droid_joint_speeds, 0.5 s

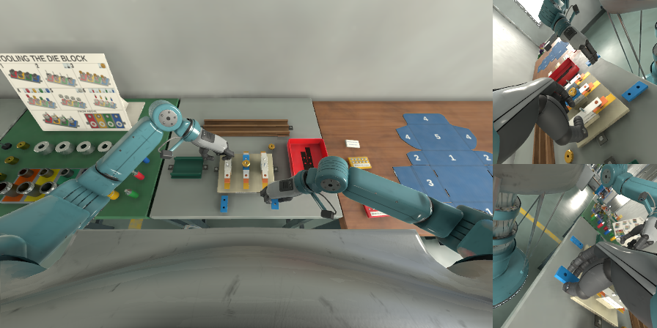R joints 24 48 -59 126 54 -57 -24, 268 -98 58, 1 0 -100, 9 100 0, 20, tips 15 29 124, 24 64 126, 7 65 125. L joints 34 30 -40 104 69 -80 -45, 395 96 111, -1 -1 -100, 0 100 -1, 12, tips 17 -27 107, 17 -67 108, 6 -43 74. Torso joints 372. Base. Head 0 62. Camera 111 0 609, 47 0 -88, 0 -100 0

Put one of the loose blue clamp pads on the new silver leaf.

[0.47, -0.26, 0.11, -0.30, 0.41, -0.31, -0.10, 0.94, 0.000, 0.000, 0.000, 0.000, 0.000, 0.000, 0.000, 0.000, 0.000, -0.01, 0.01, 0.00, 0.02, -0.01, 0.01, 0.00, 0.87, 0.000, 0.000, 0.000, 0.000, 0.000, 0.000, 0.000, 0.000, 0.000, 0.000, 0.000, 0.000, 0.000, 0.00, 0.00]
